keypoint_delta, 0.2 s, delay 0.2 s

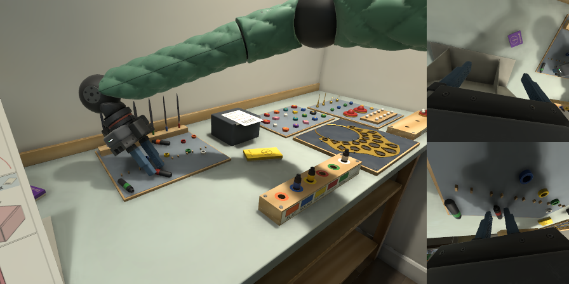R -145 319 509, 55 81 -21, 36 -1 93, 26. L -428 113 335, 0 100 0, 81 0 58, 110. Base. Camera 349, 0 45 90, 100 1 0

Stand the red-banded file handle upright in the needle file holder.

R501504500500501500500501500 L501500500499499500499499500 B500500500
